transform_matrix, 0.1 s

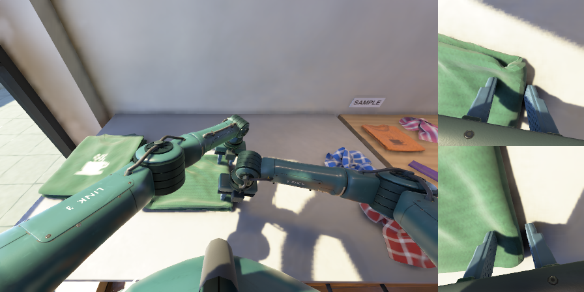R 430 -38 824, 18 17 -97, 0 -98 -17, 39. L 597 -26 824, 16 17 -97, 1 -99 -17, 38. Base. Head 0 41. Camera 113 0 1338, 75 0 -66, 0 -100 0
right matrix: 0.984 -0.001 0.177 0.430 -0.032 -0.985 0.172 -0.038 0.174 -0.175 -0.969 0.824; gripper: 0.039
left matrix: 0.987 0.010 0.163 0.597 -0.018 -0.986 0.168 -0.026 0.162 -0.168 -0.972 0.824; gripper: 0.038
base: 0.000 0.000 0.000
head: -0.001 0.722

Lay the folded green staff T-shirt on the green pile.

right matrix: 0.984 -0.001 0.178 0.430 -0.033 -0.984 0.173 -0.038 0.175 -0.176 -0.969 0.821
left matrix: 0.986 0.011 0.165 0.598 -0.017 -0.986 0.168 -0.025 0.164 -0.169 -0.972 0.820
head: -0.001 0.723
